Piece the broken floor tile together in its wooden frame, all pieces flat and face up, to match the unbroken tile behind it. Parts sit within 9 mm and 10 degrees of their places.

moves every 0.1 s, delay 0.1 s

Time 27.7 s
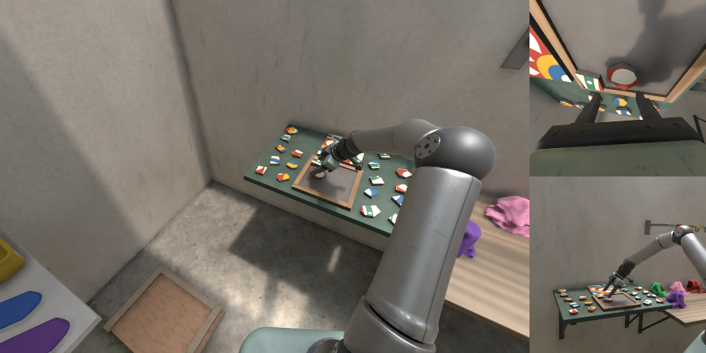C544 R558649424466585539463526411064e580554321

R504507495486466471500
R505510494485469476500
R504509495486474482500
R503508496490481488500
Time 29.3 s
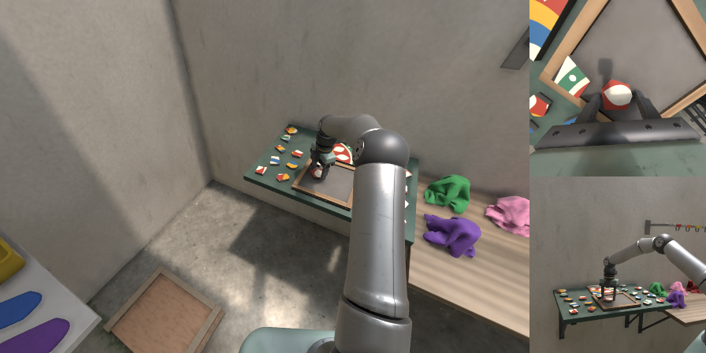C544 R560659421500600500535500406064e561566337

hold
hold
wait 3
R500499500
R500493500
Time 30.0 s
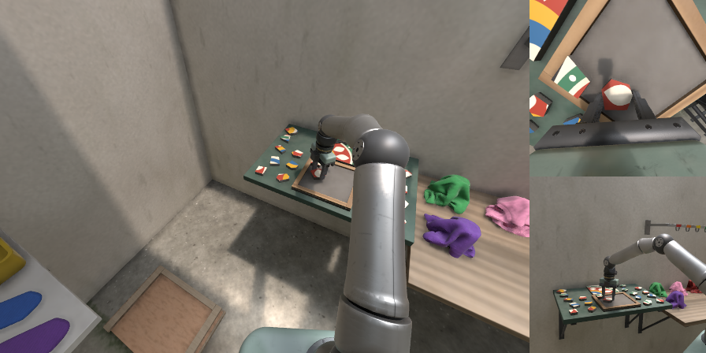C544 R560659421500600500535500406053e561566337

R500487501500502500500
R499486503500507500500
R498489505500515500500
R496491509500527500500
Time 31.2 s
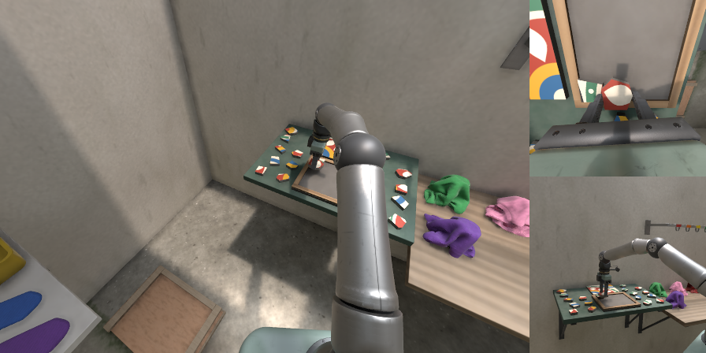C544 R557652429500600501461500408053e553570341

R501500500
hold
R500504500
R501508501500501499500
R501509501
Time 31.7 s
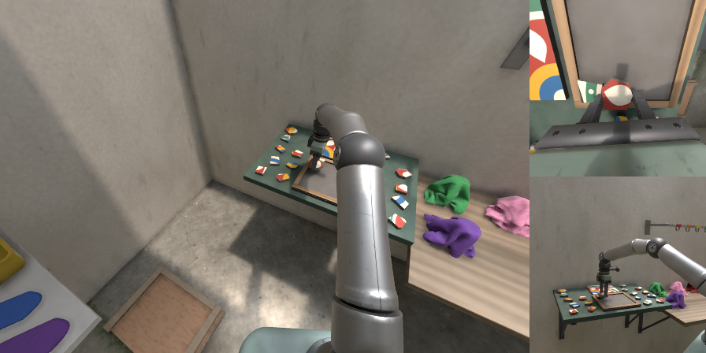C544 R558652429500600500460500408053e553571341

R500507501500500500500
R500506501e505504501
R500505501
R501504501
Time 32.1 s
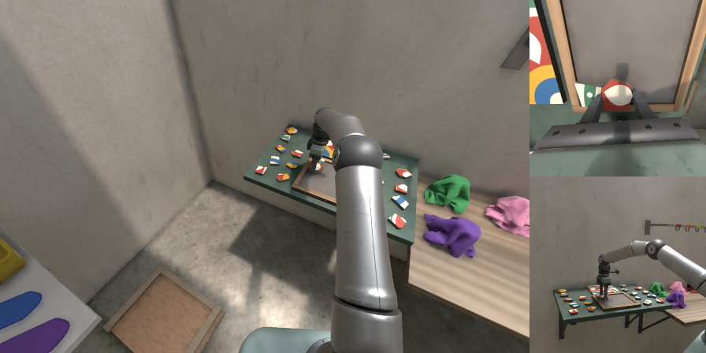C544 R558656429500600500460500409053e554573342

R499504501
hold
R500501500500500500510
R500500500500500500506
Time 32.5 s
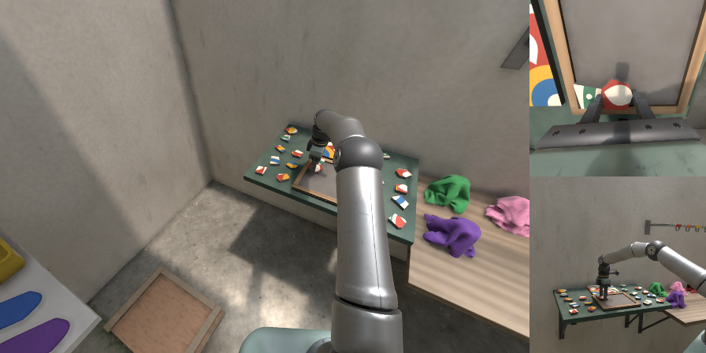C544 R558658430500600500460500408054e554574343

hold
hold
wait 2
R500498500
R499494501500501500481
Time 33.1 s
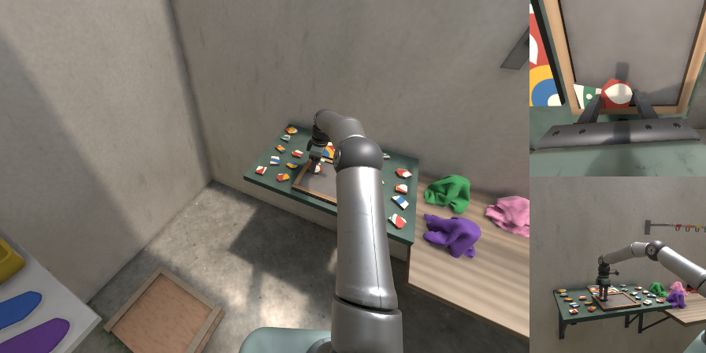C544 R558658430500600500460500409059e554574343

R494490507503503502500
R487488516506505504500
R477489528509510507500
R466492538512514511500
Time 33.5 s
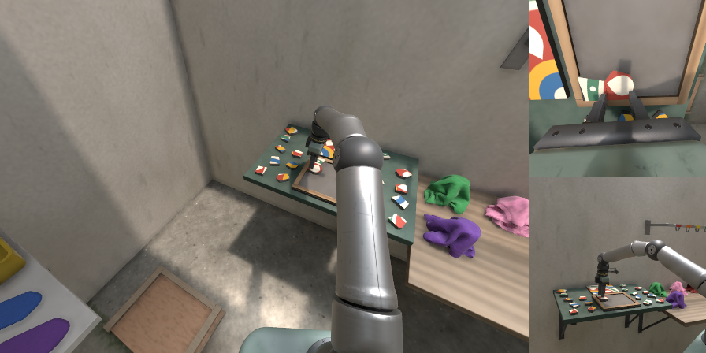C544 R554653435496600506454504411040e552575343

R462495543513516513500
R462497543513516514500
R462499543513516515500
R464500542513515516500
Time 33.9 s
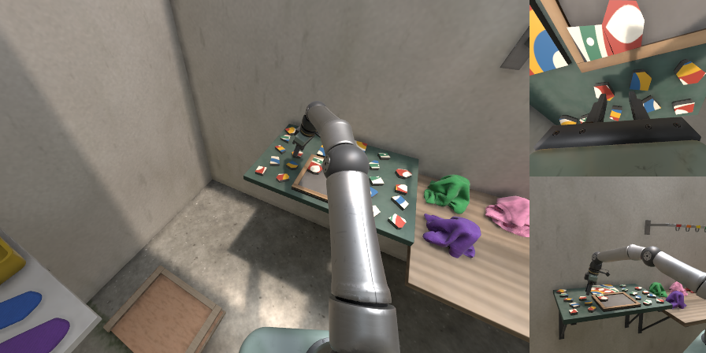C544 R537651453481594528433508426040e548585348

R468504537511513515500
R475508530509511513500
R482510521507507510500
R488510514504504506500
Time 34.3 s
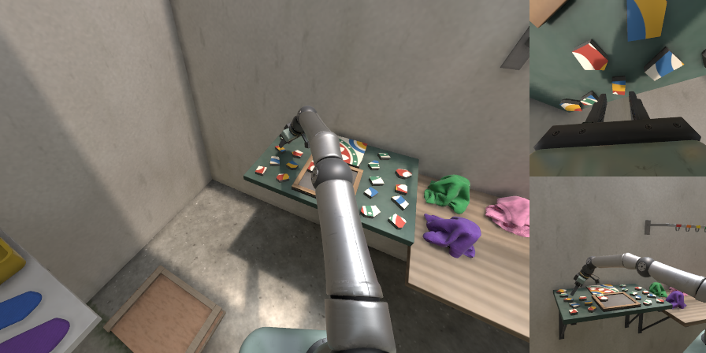C544 R524653468469583545419502441040e545598351

R495506507502502503500
hold
hold
R500501500
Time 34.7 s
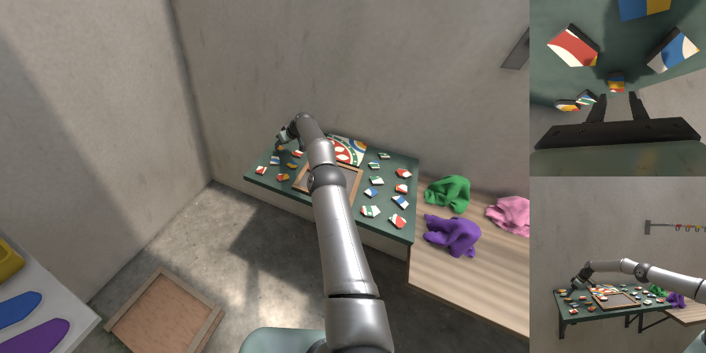C544 R522655470466581548418500443040e544602352

R500502500
R500506501500501500500
R500511501
R500514500
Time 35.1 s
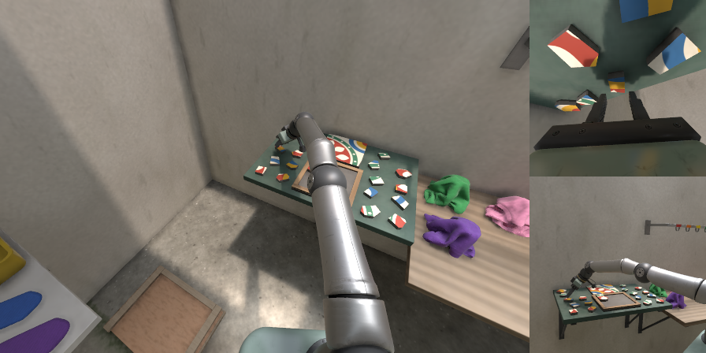C544 R522657470467581549417500444040e544603352

R500513500
R500510500
hold
hold
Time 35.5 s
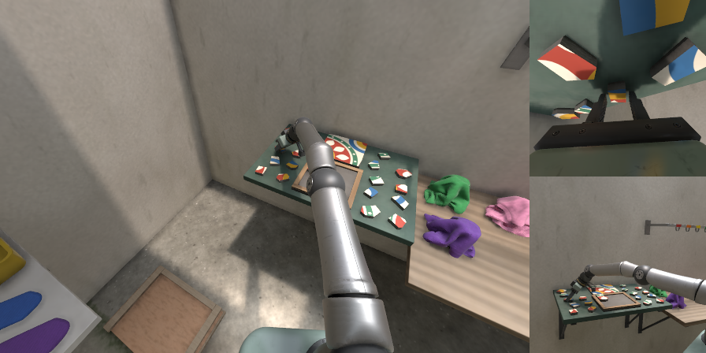C544 R522662470467581549417500444040e544604352

R500500500
R500501500500500500482
hold
hold
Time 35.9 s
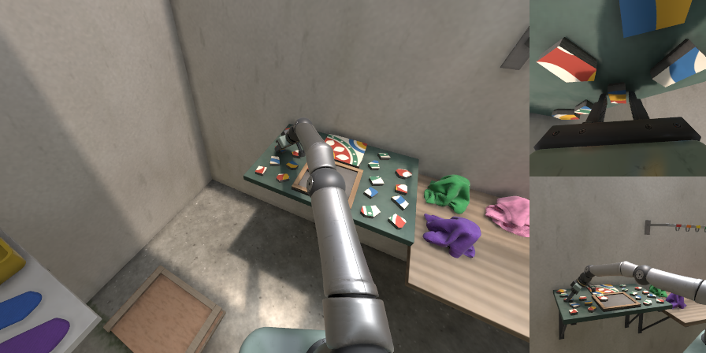C544 R522662470467581549417500444028e545604352

R500500500
R500497500500500500493
R500491500500500500504
R500485500
R500484500
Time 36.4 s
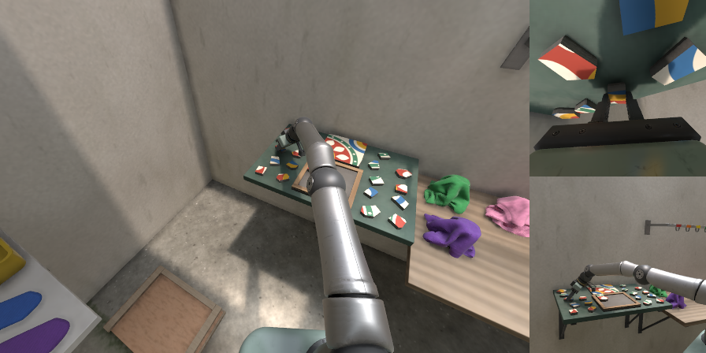C544 R522660470467581549417500444028e544603352

R500488500
hold
hold
hold
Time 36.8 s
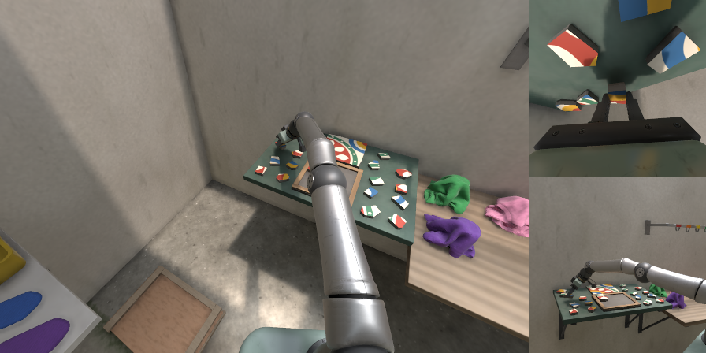C544 R522656470467581549417500444028e544601351

hold
R504494493500499500500
R510489483500498500500
R516488472500496500500
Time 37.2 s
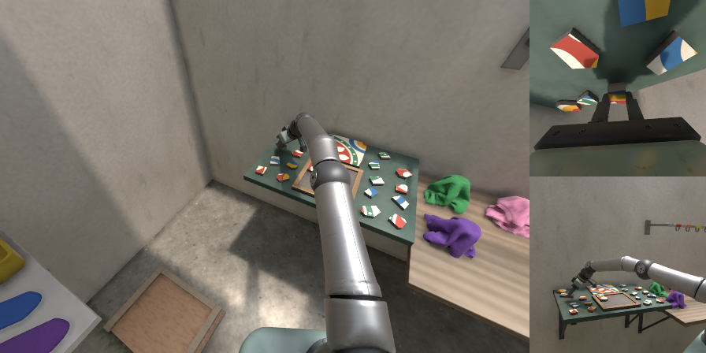C544 R524653467466581549418500443028e548591349

R519495464499495500500
R522497457499494500500
R524499452500493500500e537459473
R525501450499493500500e539466471
